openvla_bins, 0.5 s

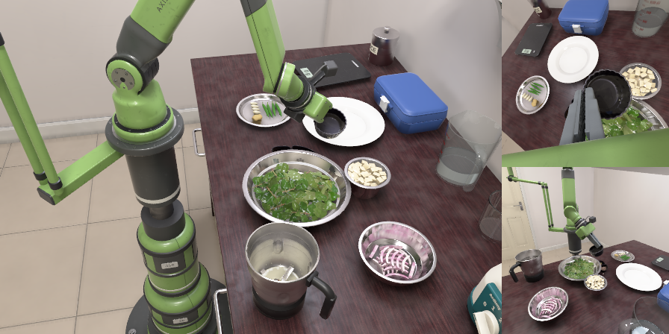R 159 -119 1003, 46 18 87, 71 52 -48, 4. Camera 771, 0 -73 -68

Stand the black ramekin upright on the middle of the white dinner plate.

158 97 210 81 115 107 0
